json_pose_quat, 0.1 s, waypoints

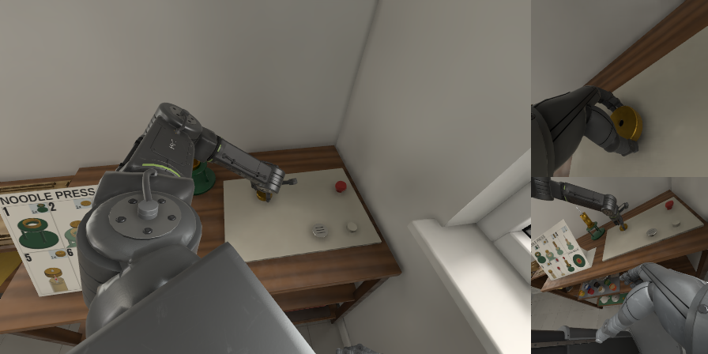R 204 -28 1015, -79 44 -42, 60 70 -39, 81, tips 13 -10 103, 18 89 104, 3 89 105, -11 90 102, -24 88 86. L 437 473 846, 1 0 -100, -34 -94 0, 56, tips 13 -3 105, 20 -72 106, 5 -72 105, -8 -34 55, -18 -32 50. Base. Head 50 47. Camera 103 63 1503, 43 52 -73, 77 -64 0
{"right": {"position": [0.204, -0.028, 1.015], "rotation": [0.536, -0.387, -0.750, -0.020], "gripper": 0.081, "thumb": [0.013, -0.010, 0.103], "index": [0.018, 0.089, 0.104], "middle": [0.003, 0.089, 0.105], "ring": [-0.011, 0.090, 0.102], "little": [-0.024, 0.088, 0.086]}, "left": {"position": [0.437, 0.473, 0.846], "rotation": [0.002, 0.985, -0.172, 0.003], "gripper": 0.056, "thumb": [0.013, -0.003, 0.105], "index": [0.020, -0.072, 0.106], "middle": [0.005, -0.072, 0.105], "ring": [-0.008, -0.034, 0.055], "little": [-0.018, -0.032, 0.050]}, "base": [0.000, 0.000, 0.000], "head": [0.880, 0.823]}

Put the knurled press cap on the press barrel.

{"right": {"position": [0.204, -0.029, 1.015], "rotation": [0.535, -0.387, -0.751, -0.019]}, "left": {"position": [0.437, 0.473, 0.847], "rotation": [-0.002, 0.985, -0.172, 0.000], "gripper": 0.037, "thumb": [0.014, -0.030, 0.101], "index": [0.019, -0.059, 0.104], "middle": [0.005, -0.058, 0.102], "ring": [-0.008, -0.034, 0.052], "little": [-0.017, -0.033, 0.047]}, "head": [0.878, 0.823]}
